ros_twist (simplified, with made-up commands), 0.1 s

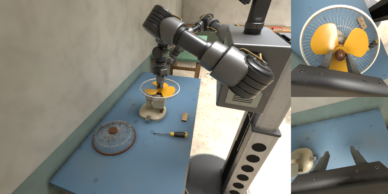R 521 -384 213, 54 5 -84, 9 -100 -1, 66. L 458 -66 239, 0 0 -100, -67 75 0, 42. Base. Camera 206 800 728, 32 -77 -55, -93 -36 -3

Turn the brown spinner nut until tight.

right_twist: {linear: {x: 0.000, y: 0.000, z: 0.000}, angular: {x: 0.00, y: 0.00, z: 0.00}}
right_gripper: {position: 0.066}
left_twist: {linear: {x: 0.000, y: 0.000, z: 0.000}, angular: {x: -0.02, y: -0.04, z: 1.97}}
left_gripper: {position: 0.042}
cmd_vel: {linear: {x: 0.000, y: 0.000}, angular: {z: 0.00}}
